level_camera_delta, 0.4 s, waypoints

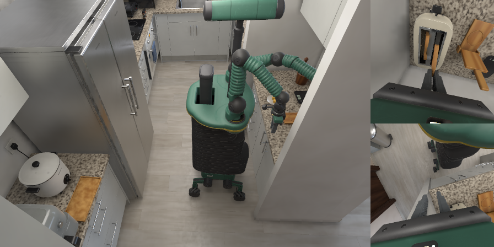R 493 1129 943, 4 100 0, 12 0 99, 28. L 876 1114 1071, 44 90 -2, 3 0 100, 7. Base. Camera 2352, -4 74 67, 100 5 0

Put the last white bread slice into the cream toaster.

R500500500 L479581501499502463502 B500500500
